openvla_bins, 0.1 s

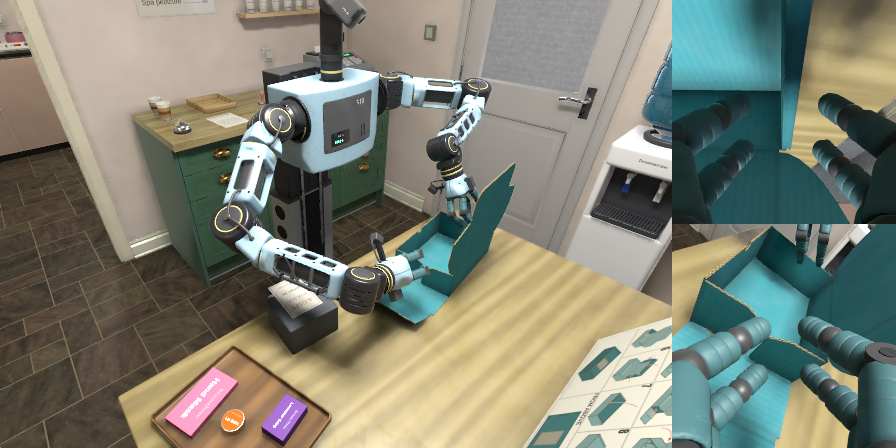R 174 90 849, 60 -14 79, 74 -27 -61, 16, tips 18 -16 131, 19 17 131, -19 19 131, -19 -20 131. L 383 -13 1057, 41 89 19, 65 -43 63, 42, tips 19 29 131, 19 -29 131, -19 -29 131, -19 29 131. Base. Camera 663, -1 -83 -55

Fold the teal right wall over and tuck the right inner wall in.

123 135 124 110 124 117 17 128 129 128 128 127 128 128 127 128 128 129 128 120 130 122 141 120 140 99 128 128 128 128 128 128 128 128 128 128 128 128 128 128 128
